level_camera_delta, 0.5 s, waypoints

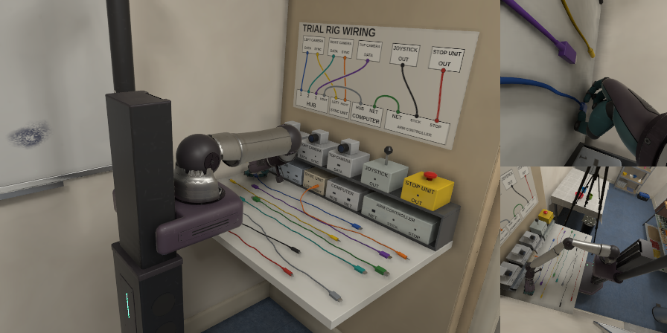R 50 681 1633, -2 72 69, -100 0 -3, 12, tips 18 28 106, 18 65 108, 6 45 63, -10 42 56, -22 42 51. Base. Camera 683, 1 36 93, 100 -4 0

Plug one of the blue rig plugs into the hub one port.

R499503499500500500492t500505500i501494500m500498512r500498510l501497509 B500500500
